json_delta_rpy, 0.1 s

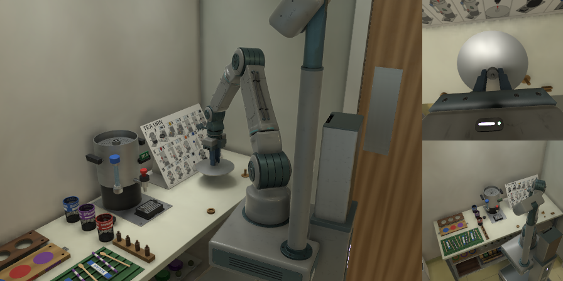R 411 -342 95, 0 0 -100, -18 -98 0, 25. Base. Camera -273 1097 842, 41 -83 -38, -90 -44 -1

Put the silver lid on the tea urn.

{"arm": {"position": {"x": 9.0, "y": 10.0, "z": 19.5}, "grip": 0.00}}
